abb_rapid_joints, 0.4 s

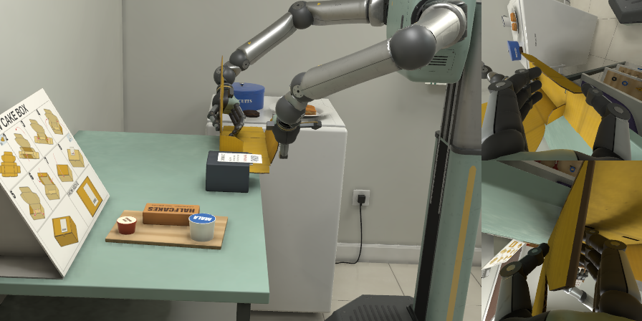R joints 86 29 -127 63 -6 51 -45, 635 -82 39, -6 80 -60, -94 -25 -24, 39, tips 0 -29 145, 23 25 145, 0 28 147, -23 28 147. L joints 82 66 -109 104 -30 34 44, 473 178 74, -1 -81 -59, 0 59 -81, 65, tips 0 42 145, 23 -40 147, 0 -41 147, -23 -40 147. Torso joints 802. Base. Camera 637 1938 559, -2 -95 -30, -100 1 4
T_ROB_R: MoveAbsJ [85.6,29.2,-127.2,62.9,-5.7,50.6,-45.3], vmax, fine, tool0;
T_ROB_R: g_MoveTo 39.4;
T_ROB_R: Set_thumb [0.0,-29.5,144.9];
T_ROB_R: Set_index [23.0,25.1,144.7];
T_ROB_R: Set_middle [0.0,27.7,146.7];
T_ROB_R: Set_ring [-23.0,27.9,147.1];
T_ROB_L: MoveAbsJ [81.6,65.9,-109.0,103.6,-30.3,33.5,44.2], vmax, fine, tool0;
T_ROB_L: g_MoveTo 64.8;
T_ROB_L: Set_thumb [0.0,41.9,145.0];
T_ROB_L: Set_index [23.0,-40.2,146.9];
T_ROB_L: Set_middle [0.0,-40.6,146.9];
T_ROB_L: Set_ring [-23.0,-40.4,146.5];
Set_torso [802.1];
Set_base [0.0,0.0,0.0];

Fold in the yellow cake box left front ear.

T_ROB_R: MoveAbsJ [83.4,28.5,-127.3,61.8,-5.0,49.4,-46.2], vmax, fine, tool0;
T_ROB_R: g_MoveTo 38.4;
T_ROB_R: Set_thumb [0.0,-28.0,144.2];
T_ROB_R: Set_index [23.0,54.8,149.5];
T_ROB_R: Set_middle [0.0,27.8,146.9];
T_ROB_R: Set_ring [-23.0,28.3,147.1];
T_ROB_L: MoveAbsJ [80.9,60.3,-108.0,100.0,-29.2,32.6,46.8], vmax, fine, tool0;
T_ROB_L: g_MoveTo 65.3;
T_ROB_L: Set_thumb [0.0,42.5,145.0];
T_ROB_L: Set_index [23.0,-40.0,147.0];
T_ROB_L: Set_middle [0.0,-40.4,146.9];
T_ROB_L: Set_ring [-23.0,-40.2,146.5];
Set_torso [800.2];
